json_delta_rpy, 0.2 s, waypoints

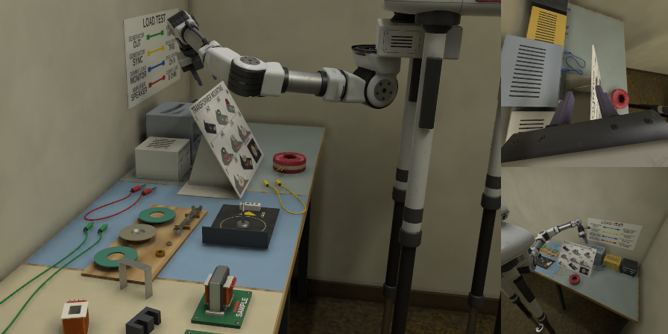R 761 -215 294, -21 -55 -81, -90 -22 39, 40. Base. Camera 307 1622 640, 16 -93 -33, -99 -17 1

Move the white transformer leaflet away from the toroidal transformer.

{"arm": {"position": {"x": -4.2, "y": 47.5, "z": -1.7}, "rotation": {"roll": -1.3, "pitch": 3.8, "yaw": -8.7}}}
